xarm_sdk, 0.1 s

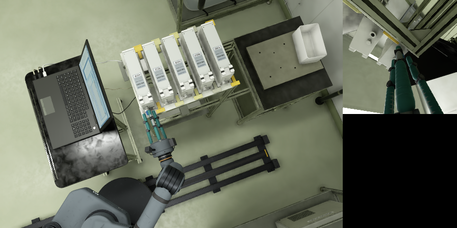R 583 88 305, 63 78 1, -9 8 -99, 39. Base. Camera 445 -110 1610, 14 8 -99, 51 -86 0
arm.set_servo_cartesian([583.2, 88.5, 305.4, -89.6, 6.8, -38.8])
arm.set_gripper_position(256)
base.move(0.0, 0.0, 0.0)

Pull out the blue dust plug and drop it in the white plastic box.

arm.set_servo_cartesian([585.3, 90.9, 304.4, -89.7, 6.8, -38.9])
